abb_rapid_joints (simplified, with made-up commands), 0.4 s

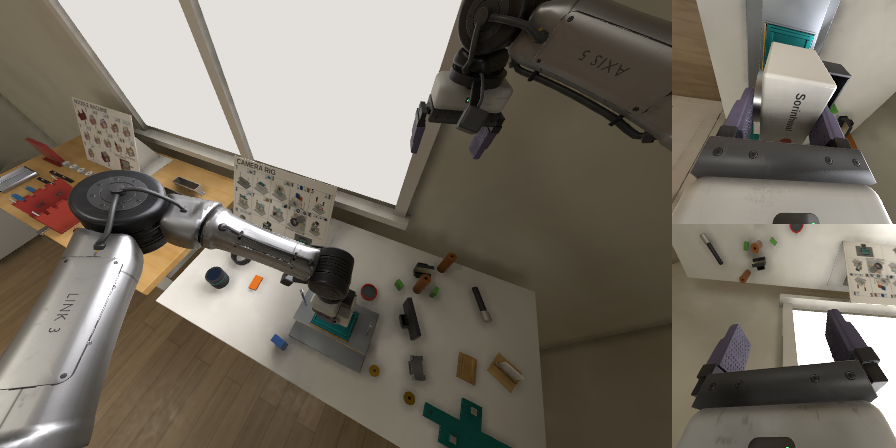R joints 118 20 -103 66 -64 98 -135, 608 -124 549, 0 0 -100, 0 100 0, 94. L joints 95 23 -113 117 84 -69 -10, 403 46 230, 1 0 -100, 97 -26 1, 64. Torso joints 460. Base. Camera 233 12 781, 59 9 -80, 16 -99 0
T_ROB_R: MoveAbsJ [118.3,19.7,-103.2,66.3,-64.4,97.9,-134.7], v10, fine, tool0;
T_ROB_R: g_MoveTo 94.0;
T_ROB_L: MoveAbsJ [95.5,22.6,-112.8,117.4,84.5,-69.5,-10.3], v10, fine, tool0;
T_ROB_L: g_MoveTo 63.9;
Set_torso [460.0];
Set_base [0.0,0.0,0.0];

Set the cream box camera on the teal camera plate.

T_ROB_R: MoveAbsJ [118.0,19.8,-103.2,66.6,-64.7,97.6,-134.6], v10, fine, tool0;
T_ROB_L: MoveAbsJ [90.2,20.7,-116.0,114.4,78.5,-66.8,-9.6], v150, fine, tool0;
T_ROB_L: g_MoveTo 53.9;
Set_torso [462.7];
